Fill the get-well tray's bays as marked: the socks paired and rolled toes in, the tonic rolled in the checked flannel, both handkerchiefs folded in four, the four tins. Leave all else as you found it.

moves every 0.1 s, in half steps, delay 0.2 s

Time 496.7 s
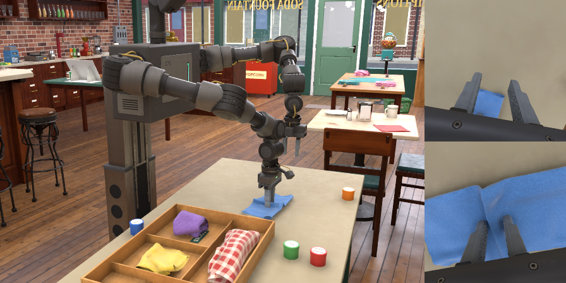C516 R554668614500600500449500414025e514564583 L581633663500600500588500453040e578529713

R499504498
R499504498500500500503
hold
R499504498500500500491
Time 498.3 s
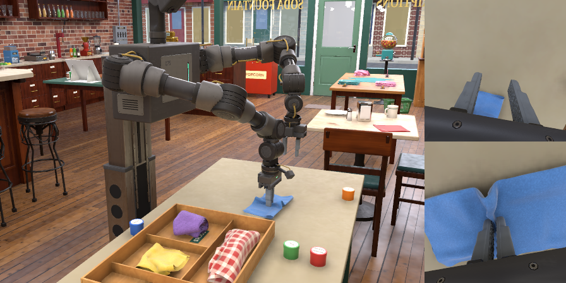C516 R554668614500600500449500414006e514563583 L581633663500600500588500453040e578529713

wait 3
R500498500
R500492500
R500486500
R498480501
R498476501
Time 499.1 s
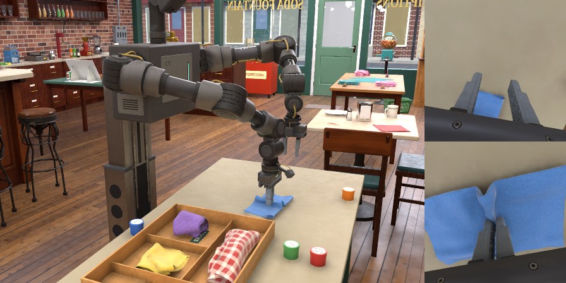C516 R554667614500600500449500414004e514563582 L581633663500600500588500453040e578529713

R500474500
R500474500501502502500
R499476498
R499482498
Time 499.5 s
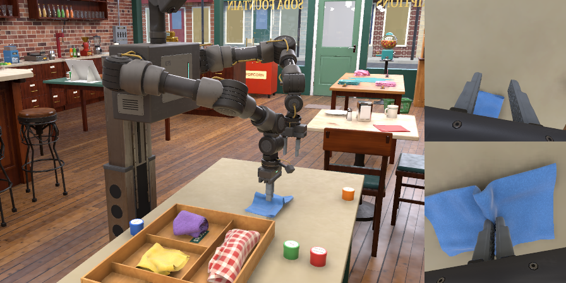C516 R554662614500600500449500414005e514560581 L581633663500600500588500453040e578529713

R500488500
R500494500
R500498500
hold
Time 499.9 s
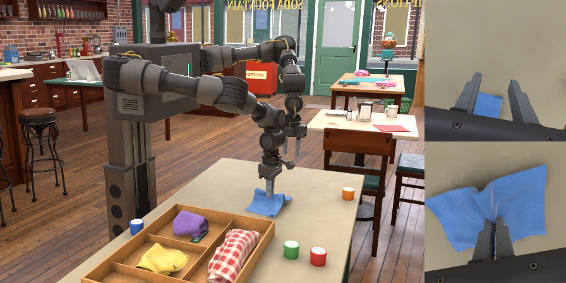C516 R554658614499600500448500415005e515557579 L581633663500600500588500453040e578529713

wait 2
R500488500
R500476500
R500464500
R498458501
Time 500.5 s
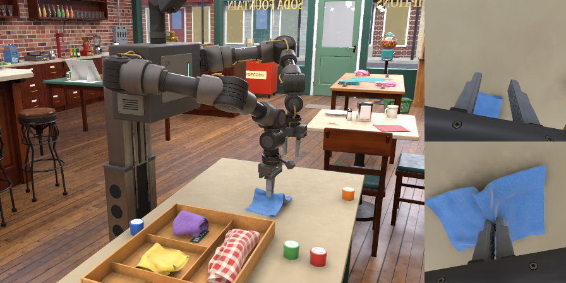C516 R554657614500600501448500414005e515555578 L581633663500600500588500453040e578529713

R500452500
R499452498
R499450498
R499450498
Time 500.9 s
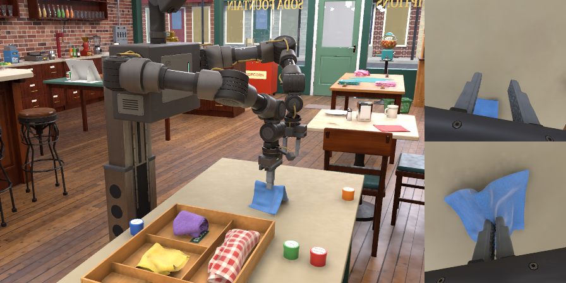C516 R554648614500600500448500414005e515549576 L581633663500600500588500453040e578529713

R494454495498502501500
R490456490498506501500
R487456485500508500500
R483458483500510500500
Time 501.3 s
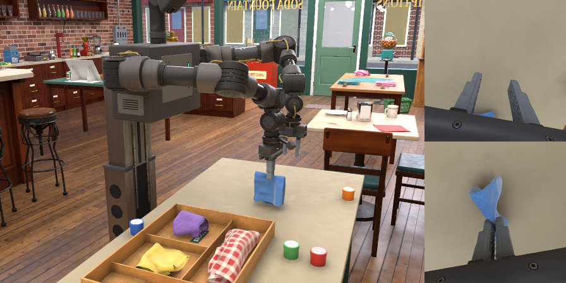C516 R553638613499600500447500415005e515542573 L581633663500600500588500453040e578529713

R478462479501512502500
R475464476501514502500e487466465
R473470473500514500500e487464468
R472474471500514500500e486464470
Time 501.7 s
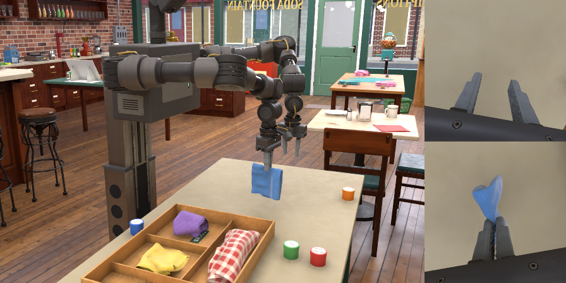C516 R549630609500600500441500420005e512536566 L581633663500600500588500453040e578529713

R469476471498516501500e483470463
R468478469501518502500e481480460
R468482469501516502500
R468486466500516500500
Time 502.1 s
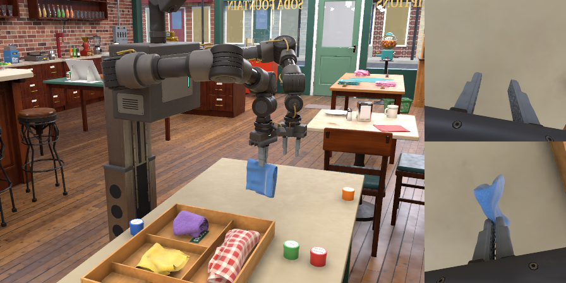C516 R544625604500600500433500425003e510531561 L581633663500600500588500453040e578529713

R466490466498518501500
R465492468498518501500
R473496475500512500500
R480498482500508500500
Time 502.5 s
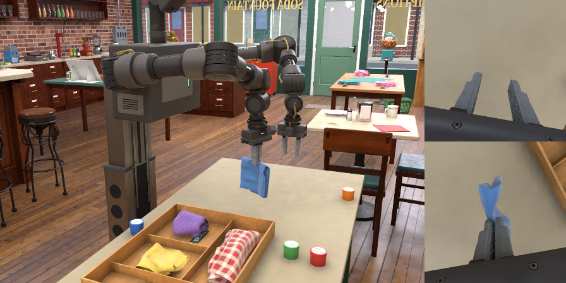C516 R537621597499600500424500436003e504528550 L581633663500600500588500453040e578529713

R490500490
hold
R500500500
hold
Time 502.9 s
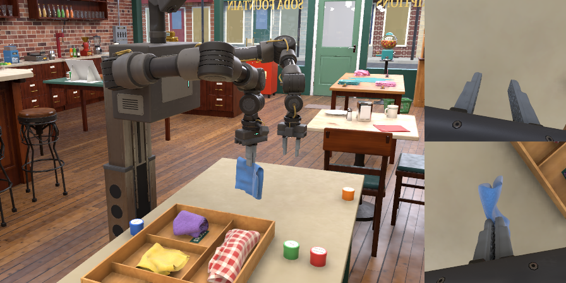C516 R533621594500600500420500440003e503528547 L581633663500600500588500453040e578529713

hold
R498500501500502500500
hold
R500500500
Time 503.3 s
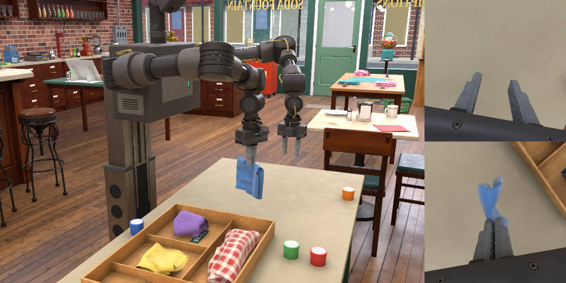C516 R533621594499600500420500440003e503528547 L581633663500600500588500453040e578529713

hold
hold
hold
hold
hold
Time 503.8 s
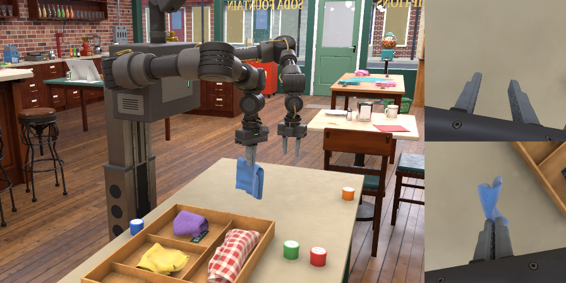C516 R533621594499600500420500440003e503529547 L581633663500600500588500453040e578529713

hold
hold
R491496487500504500500e493482493
R480494475500508500500e484470484
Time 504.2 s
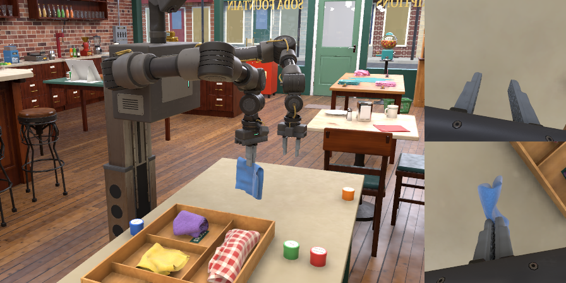C516 R533621594499600500420500440003e503529547 L581633663500600500588500453040e578529713

R469492461501512502500e475474471
R462492454500516503500
R457492447498518501500
R456494448498518501500
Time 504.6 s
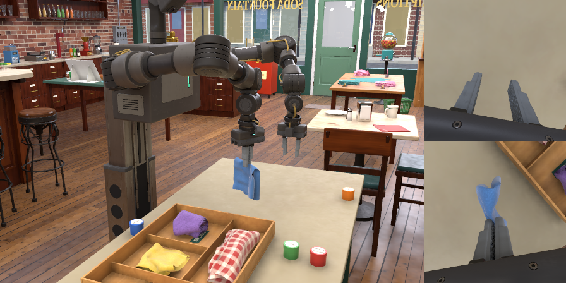C516 R529620588499600500416499445003e500524544 L581633663500600500588500453040e578530713

R456494448500518503500
R457492450500518503500
R455494451500518503500
R455494451498518501500
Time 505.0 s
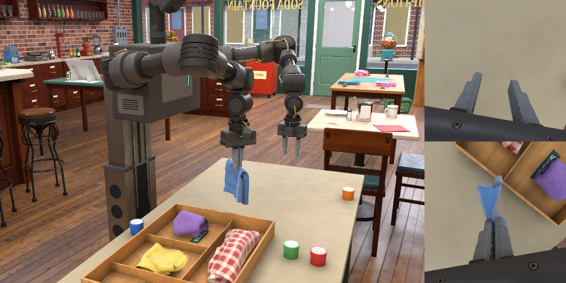C516 R518619576498600500409498458003e489523531 L581633663500600500588500453040e578529713

R454496449498518501500e452492461
R452496451500518503500
R452498453500518503500
R452498453500518503500
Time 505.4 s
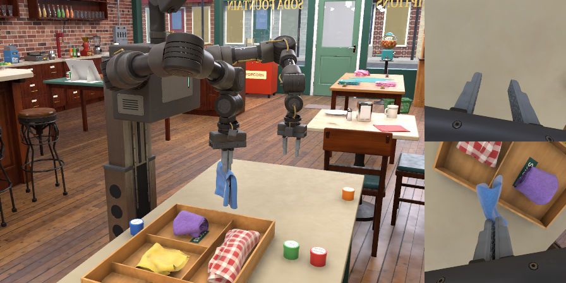C516 R509618566497600499405497470003e479522522 L581633663500600500588500453040e578529713

R452498453500518503500
R452498453500518503500
R450498455500518503500
R450498454500518503500
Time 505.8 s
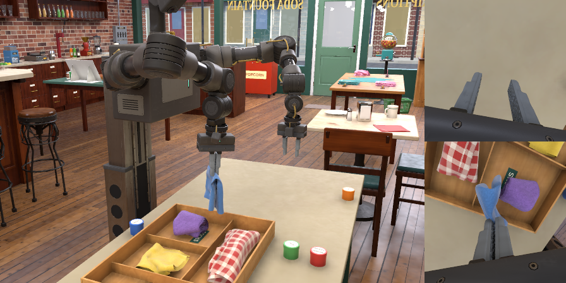C516 R499617556495600500402495483003e467523515 L581633663500600500588500453040e578529713

R449500456500518503500e440498474
R450502457500518503500
R450502457500520503500
R448502458500520503500
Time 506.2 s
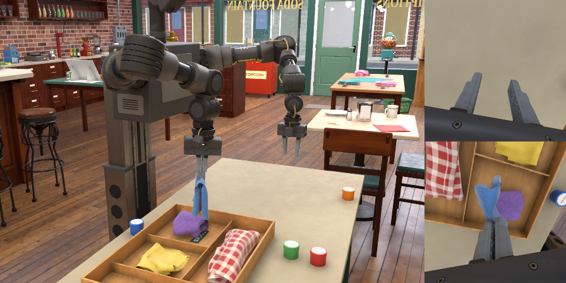C516 R490617548493600500400494494003e457523510 L581633663500600500588500453040e578529713

R446502460500520503500
R446502460498520501500
R446504460500520503500
R445506461500518503500
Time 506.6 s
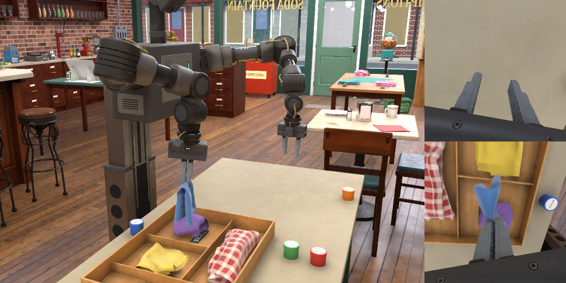C516 R477618538492600501401492511003e439525504 L581633663500600500588500453040e578529713

R445506461500518503500
R446506462500518503500
R444508464500518503500
R444512466500518503500e431514500
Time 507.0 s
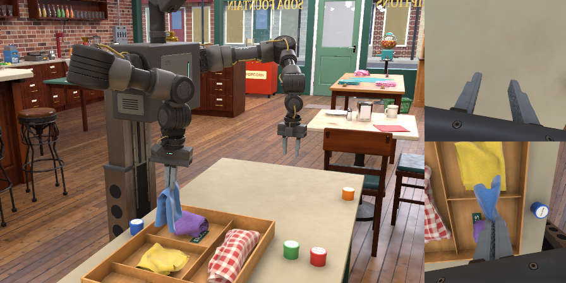C516 R468619531491600502403491522003e427528503 L581633663500600500588500453040e578529713

R446518470500516503500
R449524473500514503500
R452536478500512503500
R462546481501510502500
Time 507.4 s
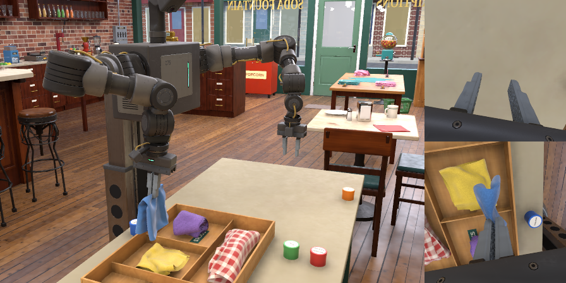C516 R455623524489599504407489534003e409533503 L581633663500600500588500453040e578529713

R484554484502506503500
R505554487501502504500
R530552486
R543546484500500503500
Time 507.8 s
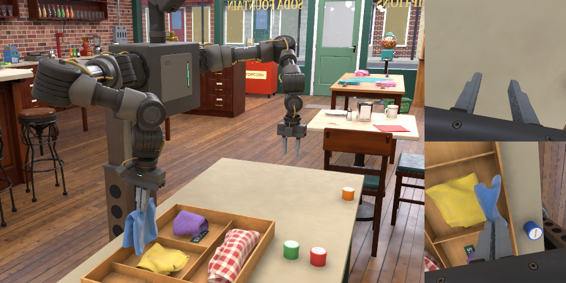C516 R450632521488599506409486539003e406537503 L581633663500600500588500453040e578529713

R546540482502500503500
R548538481502500503500
R548540481502500503500
R548540481501500504500
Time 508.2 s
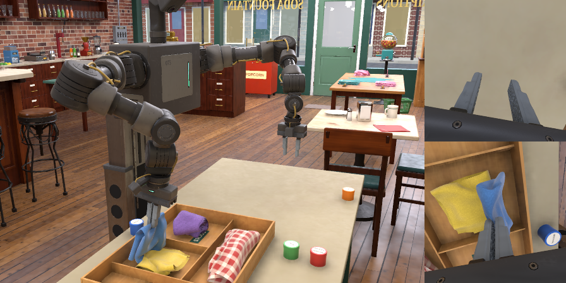C516 R459642517485599507409483539003e421540502 L581633663500600500588500453040e578529713

R548540481
R548540481501500502500
R548542481501500502500
R544540483501500502500
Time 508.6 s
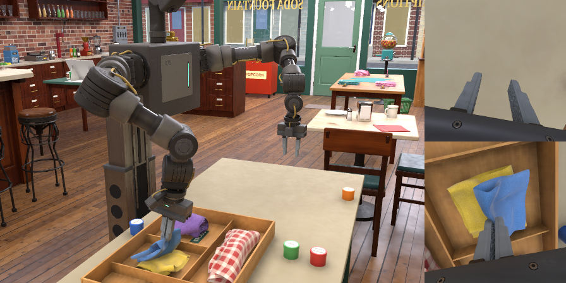C516 R468650513482598507410481538003e432543502 L581633663500600500588500453040e578529713

R537534486500500503500
R525524490
R513512493
R503502498
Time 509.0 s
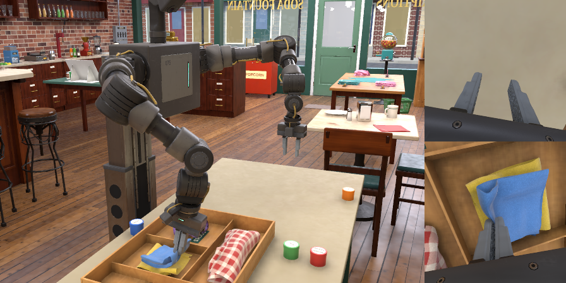C516 R476658510480598508410478538003e444548504 L581633662500600500588500453040e578529713

hold
hold
hold
hold
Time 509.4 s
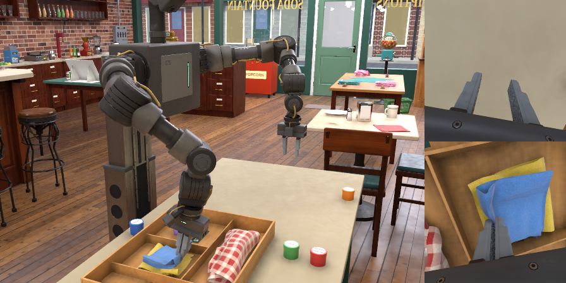C516 R477658509480598508410479538003e446549505 L581633663500600500588500453040e578529713

R504500499500500500507
R508502497500500500514
R509502496
R511500495500500500510
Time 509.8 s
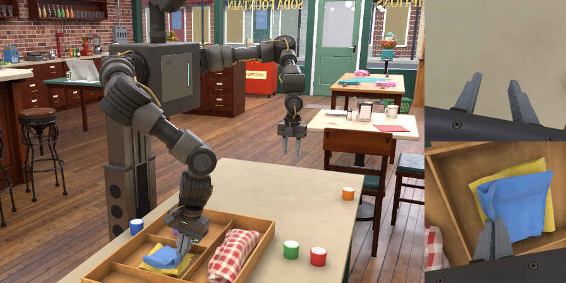C516 R478659509480598508410479538013e447549505 L581633663500600500588500453040e578529713

R511498495
R510496497500500500503
R509496496
R508494497
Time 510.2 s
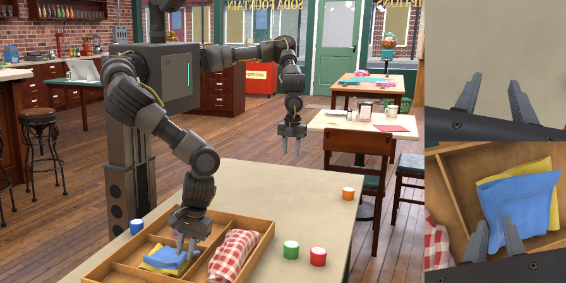C516 R480658508480598508410479538026e449549506 L581633663500600500588500453040e578529713

R506496498
R503496500500500500503
R503484498499500496500
R506468498497500492506
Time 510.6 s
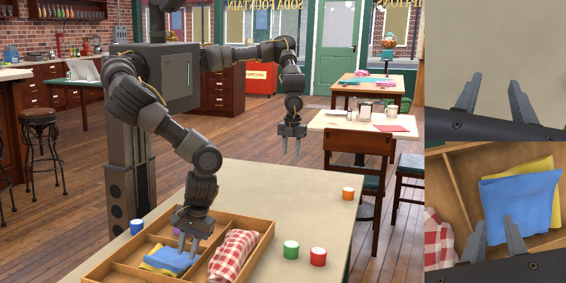C516 R482658507480598508410479538029e450549506 L581633663500600500588500453040e578529713

R513452498496498491500
R522440499496496488507
R530436501496490488500
R537440508496484488508
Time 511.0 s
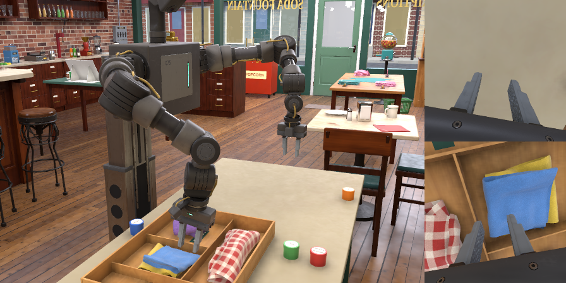C516 R484649507487599506408486537042e445544504 L581633663500600500588500453040e578529713

R547446513496480491500
R549452517497476492507
R556460516500472493500e535472512
R562466517500470493505
